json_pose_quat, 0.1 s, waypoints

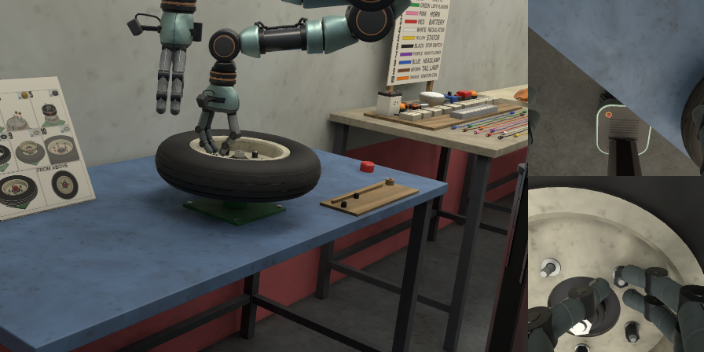R 569 -256 147, 0 0 -100, 87 -49 0, 10, tips 0 -14 145, 12 13 146, -12 13 146. L 638 91 314, 0 0 -100, 0 -100 0, 126, tips 0 75 145, 12 -74 147, -12 -74 147. Base. Camera 506 1303 528, -3 -96 -27, -100 1 9
{"right": {"position": [0.569, -0.256, 0.147], "rotation": [0.000, -0.863, -0.505, -0.001], "gripper": 0.010, "thumb": [0.000, -0.014, 0.145], "index": [0.012, 0.013, 0.146], "middle": [-0.012, 0.013, 0.146]}, "left": {"position": [0.638, 0.091, 0.314], "rotation": [0.001, -1.000, -0.001, 0.001], "gripper": 0.126, "thumb": [0.000, 0.075, 0.145], "index": [0.012, -0.074, 0.147], "middle": [-0.012, -0.074, 0.147]}, "base": [0.000, 0.000, 0.000]}

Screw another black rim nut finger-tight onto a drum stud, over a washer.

{"right": {"position": [0.570, -0.259, 0.147], "rotation": [0.002, -0.547, -0.837, -0.001]}, "left": {"position": [0.637, 0.090, 0.315], "rotation": [0.000, -1.000, 0.000, 0.001]}, "base": [0.001, 0.001, 0.001]}
